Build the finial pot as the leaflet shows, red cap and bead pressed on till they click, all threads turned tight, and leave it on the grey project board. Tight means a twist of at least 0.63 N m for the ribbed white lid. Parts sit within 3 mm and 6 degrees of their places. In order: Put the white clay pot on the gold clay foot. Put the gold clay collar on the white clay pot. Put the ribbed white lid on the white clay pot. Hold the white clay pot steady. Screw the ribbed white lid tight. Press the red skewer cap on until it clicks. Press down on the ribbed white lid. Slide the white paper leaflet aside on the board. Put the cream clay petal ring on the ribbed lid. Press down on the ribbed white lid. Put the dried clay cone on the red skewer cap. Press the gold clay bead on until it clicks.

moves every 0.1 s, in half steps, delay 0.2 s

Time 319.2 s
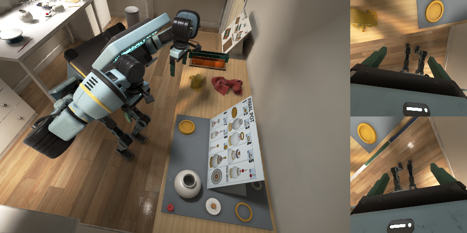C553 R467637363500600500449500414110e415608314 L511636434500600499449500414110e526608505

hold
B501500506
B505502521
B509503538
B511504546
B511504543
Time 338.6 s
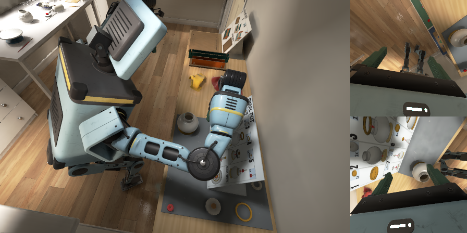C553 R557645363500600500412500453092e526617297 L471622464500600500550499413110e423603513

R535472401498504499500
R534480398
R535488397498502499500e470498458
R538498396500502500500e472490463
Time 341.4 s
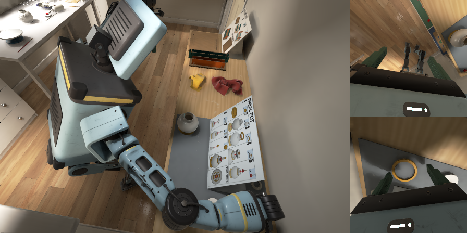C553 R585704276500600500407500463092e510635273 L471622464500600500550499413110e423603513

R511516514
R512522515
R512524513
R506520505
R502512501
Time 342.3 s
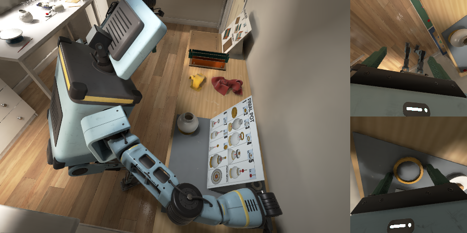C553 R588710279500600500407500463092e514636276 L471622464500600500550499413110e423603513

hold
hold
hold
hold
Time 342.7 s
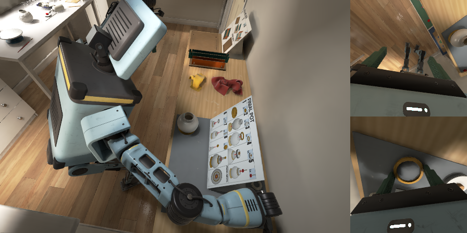C553 R588710279500600500407500463076e514636276 L471622464500600500550499413110e423603513

hold
R502484501
R505464503
R518440509
R535422516
R540410523500498500500
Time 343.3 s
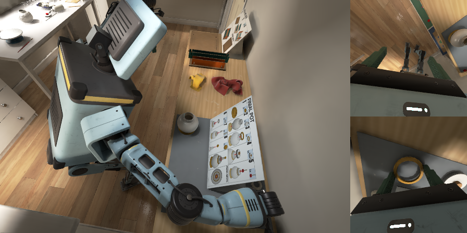C553 R589706279500600500407500463076e514635276 L471622464500600500550499413110e423603513

R538406526
R535404529500498500500
R531404532
R524404537500498500500
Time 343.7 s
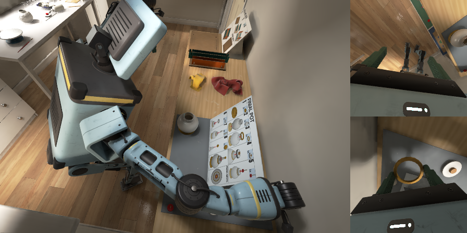C553 R597687283500600500408500462076e520631284 L471622464500600500550499413110e423603513

R518404540
R511404544498498499500
R502406548497496501500
R491410554
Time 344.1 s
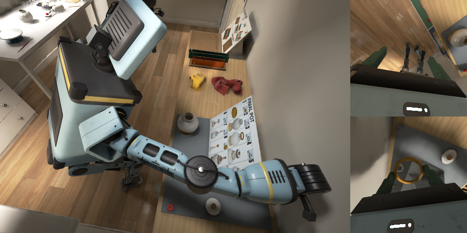C553 R603663292500600501408501461076e527620299 L471622464500600500550499413110e423603513

R481416560500498500500e493456505
R468424562
R457430566502498501500
R447442567
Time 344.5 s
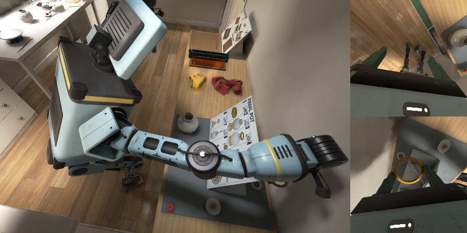C553 R601646303500600499409500459076e527612302 L471622464500600500550499413110e423603513

R439454572502498501500
R430468572
R423480571501496503500
R420492569e483504471
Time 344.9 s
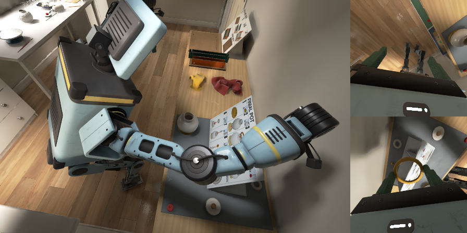C553 R590633318501600500409501458076e523608296 L471622464500600500550499413110e423603513

R419504566e484502474
R417514565502498501500
R418524564
R417534561501498503500
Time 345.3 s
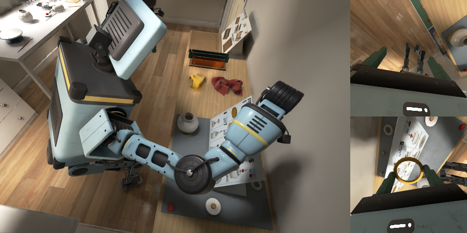C553 R573631333501600499410500456076e519609289 L471622464500600499550499413110e423603513

R419542557501498503500
R421548554502496501500
R423556550e497510492
R424562547e497508492
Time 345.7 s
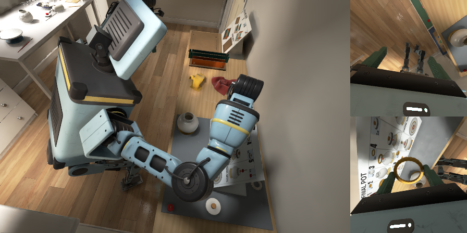C553 R555637346501600499411500454076e518612286 L471622464500600500550499413110e423603513

R426566543501498503500
R428572535
R429576529502498501500
R434574523
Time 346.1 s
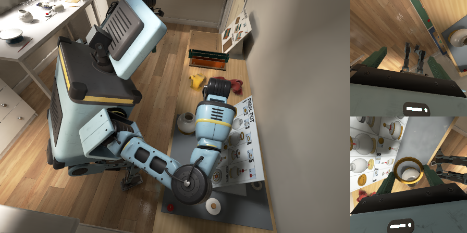C553 R538650356501600499412500453076e518614285 L471622464500600500550499413110e423603513

R443564516502498501500
R458546508
R474530502501498503500
R488514501
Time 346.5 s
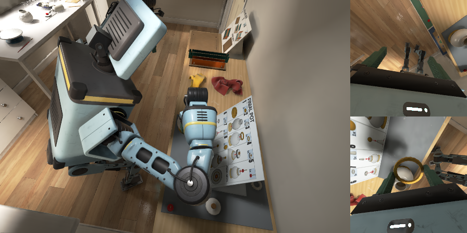C553 R524665361501600500412500452076e519618285 L471622464500600500550499413110e423603513

hold
hold
R500500500 B501501500
B503504498
B508509495
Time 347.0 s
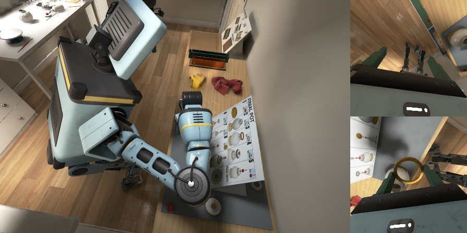C553 R520669361500600500413500451076e519620285 L471622464500600500550499413110e423603513

B514516491
B520523488
B524527485
B527531483
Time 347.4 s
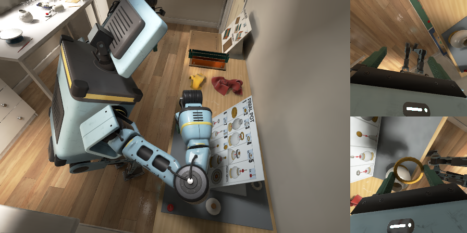C553 R521669365500600500412500453076e519620290 L474622469500600500548500412110e428603521

B529533482
B530533482
B529532482
B527530483
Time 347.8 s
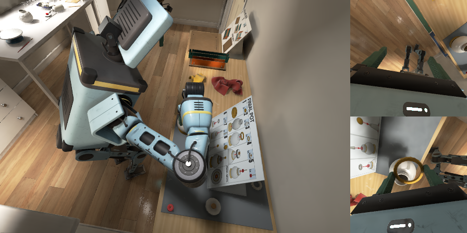C553 R524669375500600500410500457076e518620300 L481622482500600500544500410110e436603534

B524526485
B519522488
B514516491
B508509495
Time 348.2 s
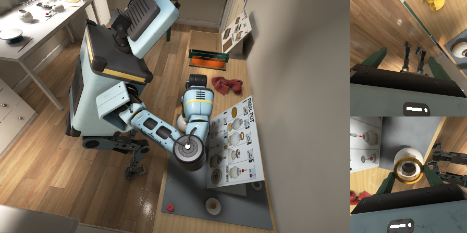C553 R528669387500600500408499461076e518620311 L490622495500600499539499408110e449603549

hold
hold
hold
hold
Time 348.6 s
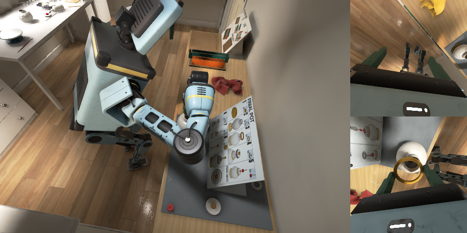C553 R529669391499600500407499463076e518620315 L494623500500600499538499407110e453603554

hold
R500516506
R499532510
R500536511
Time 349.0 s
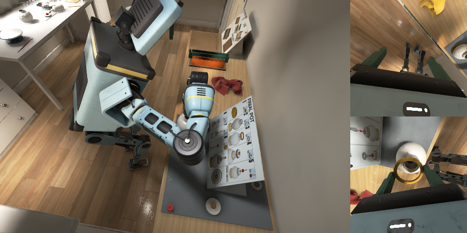C553 R529669391500600500407500463076e518620315 L494622499500600499538499407110e453603554

R500530506501500498500
R499518502
R500506500
hold
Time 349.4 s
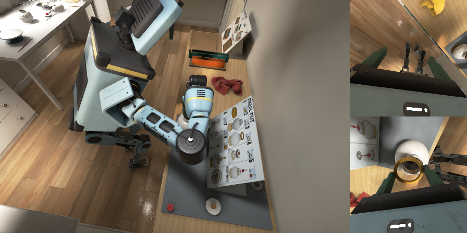C553 R529676392500600500407500463076e520622317 L494622500500600500538499407110e453603554

hold
R495502496
R491506490
R489508488
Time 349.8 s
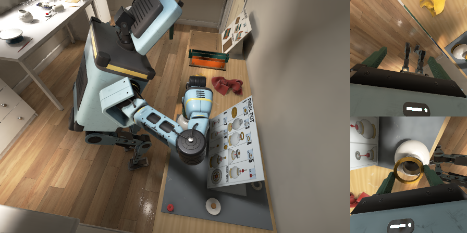C553 R529677392500600500407500463076e520622316 L494622499500600500538499407110e453603554

R491510490
R494514494
R499516497
R500518500
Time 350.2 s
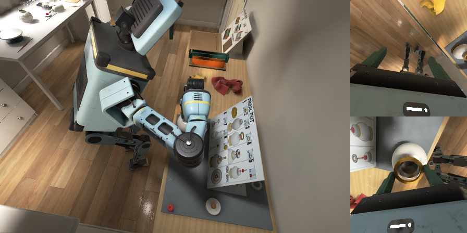C553 R527679390500600500407500463076e518623314 L494622499500600499538499407110e453603554

R499520502
R500520500
R500518500
R500514500
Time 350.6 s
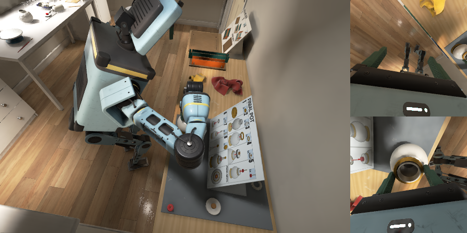C553 R526683390500600500407500463076e518625314 L494622499500600500538499407110e453603554

R500508500
R500504500
hold
hold
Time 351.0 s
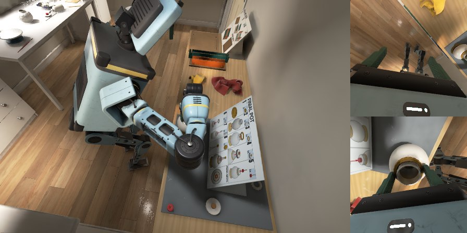C553 R526685390500600500407500463076e518626314 L494622499500600500538499407110e453603554

R500500500
hold
hold
hold
R500500500500500500511
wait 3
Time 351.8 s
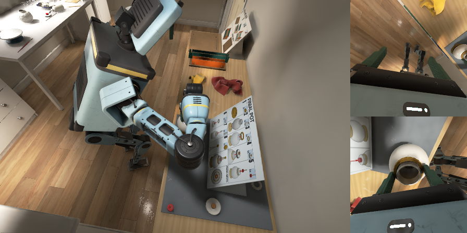C553 R526685390500600500407500463083e518626314 L494622499500600500538499407110e453603554

R500496500
R500482500
R499464497
R496442494
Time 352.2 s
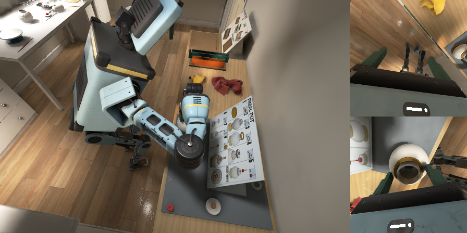C553 R526684390500600500407500463087e518626314 L494622499500600500538499407110e453603554

R491432482
R488440456
R487460428
R494480409
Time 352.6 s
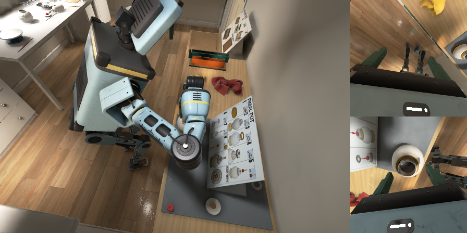C553 R525672387501600500407501463087e516623312 L494622500500600499538499407110e453603554

R502494399499500502500
R508504394
R509510395
R513514396
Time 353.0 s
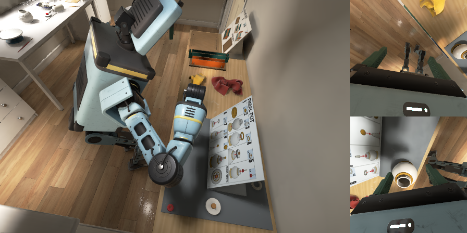C553 R524668367500600501407500463087e500629299 L494622499500600499538499407110e453603554

R518518396
R520520397
R521520399
R523522400
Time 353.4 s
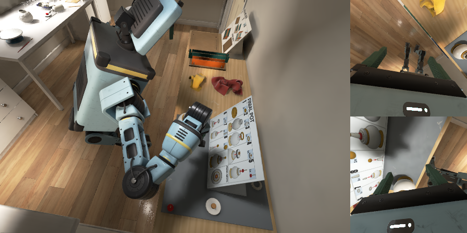C553 R527671345500600501407500463087e480637291 L494622499500600499538499407110e453603554

R526524401e454492492 Le500500500
R528526402
R530526403
R532530403
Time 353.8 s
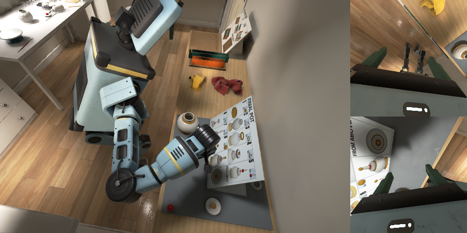C553 R532676323500600501407500463087e468638288 L494622499500600499538499407110e453603554

R534532404e503500499
R537534407e513502500
R540540412e523500500
R544548418e534496501
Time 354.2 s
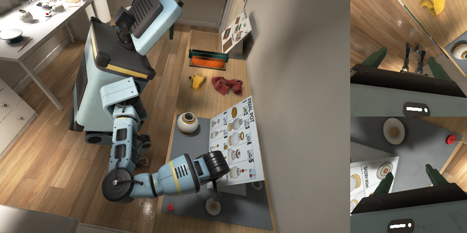C553 R539682302500600501407500463087e465637288 L494622499500600499538499407110e453603554

R544554429e539496503
R539562450e538498505
R532562471e534502506 Le503502499
R519548488
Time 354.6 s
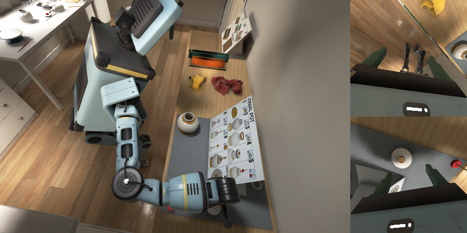C553 R548693285500600501407500463087e471636289 L494622499500600499538499407110e453603554

R510528497
R502514501
hold
hold
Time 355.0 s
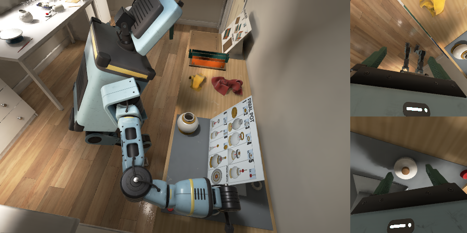C553 R551702283500600500407500463087e476637290 L494622499500600499538499407110e453604554

hold
R507508505
R510518508
R510526508
R505530504
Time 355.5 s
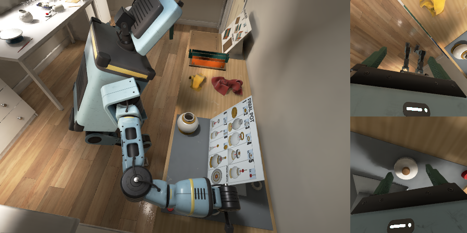C553 R552703283500600500407500463087e477637290 L494622499500600500538499407110e453604554

R504522501
R502514501
hold
hold
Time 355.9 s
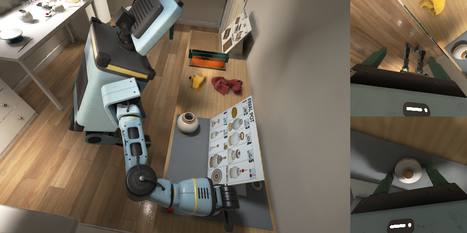C553 R553708284500600500407500463087e479636291 L494622499500600500538499407110e453604554

R500500500500500500471
hold
hold
hold
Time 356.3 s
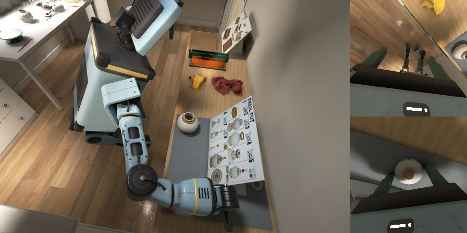C553 R553709284500600500407500463086e479636291 L494622499500600500538499407110e453604554

hold
hold
L512510508501506496500e490494505
L525520519503512492500e480492510
L540534531504520489500e476496513
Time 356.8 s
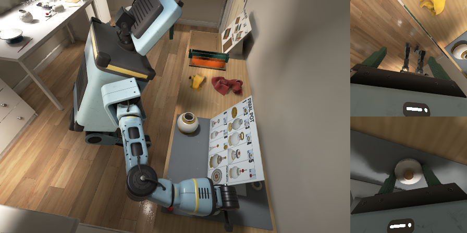C553 R553709284500600500407500463069e479636291 L494622499500600500538499407110e453604554

L556544539505528485500e484514516
L569548539504530482500e495530515
L577552536503530480500e504542514
L582554525501530479500e509540510
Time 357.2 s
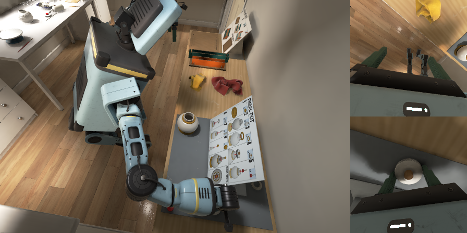C553 R553709284500600500407500463069e480636291 L502629506509600502524500403110e449604557

L588552514501530479500
L592550498500530477500
L595548478498530476500
L590542455497528478500
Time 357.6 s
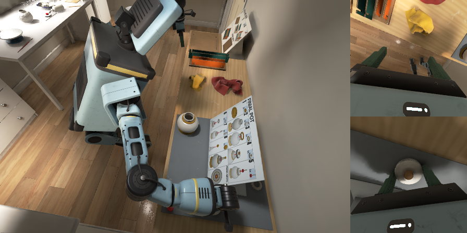C553 R553709284500600500407500463069e480636291 L520641511523597500501500400110e451612558

L582534436497528478500
L570526416495528477500
R498498499 L557518404493526478500
R498484499 L545512397492524480500
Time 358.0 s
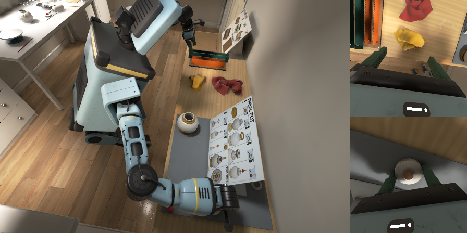C553 R553709284500600500407500463069e480636291 L539650503537592492479500402110e461620554

R497464501500496500500e487506500 L534508391492524480500
R492434506500484500500e479506495 L525504388490522480500
R485414512500470500500e475502493 L517502387490520480500
R472412530499464502500e468500493 L510500389490520481500
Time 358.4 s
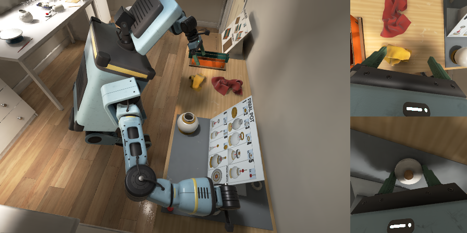C553 R553705284500600500408500462069e478636290 L549654481548585479460500408110e471625546

R460420552499464502500e467500492 L503502389489520483500
R456436569499464502500e466502494 L499502389489518483500
R456450582502462501500e473504497 L493504387489516483500
R459460592502462501500e482504498 L491504389486516485500
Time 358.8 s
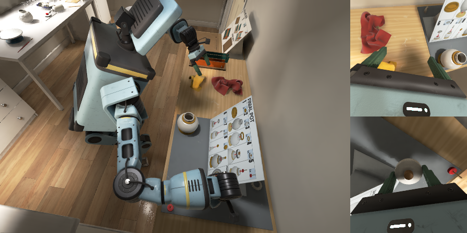C553 R547687291501600499420500440069e471637289 L552654457555576465447500415110e479629537

R462468597501462503500e494502500 L487504392486516485500
R464474602501462503500e504498499 L482510394488514485500
R468476603502462501500e512496502 L478512395488512485500
R468480603502462501500e523496502 L473520397486510486500
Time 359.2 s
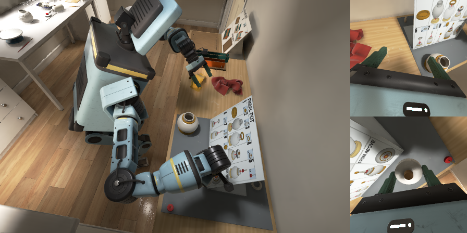C553 R538678310500600499440500420069e467638288 L550655432558566452437500423110e485633527

R471482606502464501500e537494503 L468526399486510486500
R474484610501464503500e550490507 L463536406486508486500
R475486608501462503500e562486511 L458546415488508487500
R477488608501462503500e571484516 L453558430488508487500
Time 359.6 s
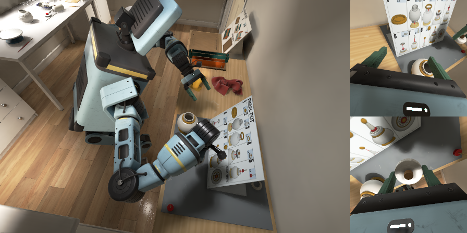C553 R531672335501600499467500406069e474636289 L543660407560553440430500429110e491644512

R480490612502462501500e582480525 L447566445488506487500
R482494612502462501500 L449568465487504489500
R484496611502462501500 L452564481489502490500
R489498610502462501500 L465550492492500493500
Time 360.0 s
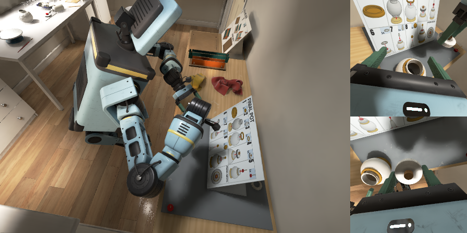C553 R526670355500600499492499400069e486633293 L534671393561543434427500432110e489657506

R495502611500464500500e602474570 L478530496495502496500
R503514599500466500500e591478572 L489514500
R509524582502470501500e568488560 L497504501498500499500
R511530548502478501500
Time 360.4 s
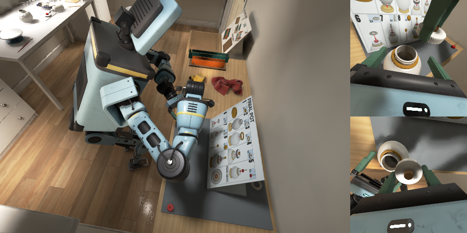C553 R524669379500600499520499402069e509628305 L526682390563535430426500433110e483672505

R509526518500488500500
R503516503500494500500
hold
R500500500
